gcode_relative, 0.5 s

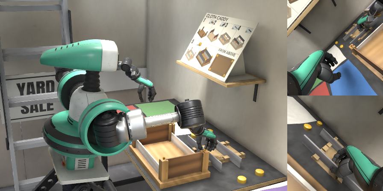R 609 23 854, 7 4 -100, 97 21 8, 17, tips 15 31 124, 21 63 125, 4 63 125, -13 63 121, -28 66 109. L 428 327 1028, 0 0 -100, -98 18 0, 30, tips 15 -25 125, 21 -70 126, 4 -70 125, -13 -69 121, -28 -72 109. Base. Camera -269 -1227 1660, 38 86 -34, 92 -40 2

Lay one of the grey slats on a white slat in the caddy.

T1 G91 G1 X0.2 Y0.2 Z-2.7 A0.0 B0.0 C-0.2 S11.4
T1 M100 (thumb) 0.0 2.9 0.0
T1 M100 (index) 0.0 -3.3 0.1
T1 M100 (middle) 0.0 -4.4 -0.6
T1 M100 (ring) 0.0 -3.6 0.0
T1 M100 (little) 0.0 -4.5 0.0
T2 G91 G1 X0.0 Y0.0 Z0.0 A0.0 B0.0 C0.0 S30.4
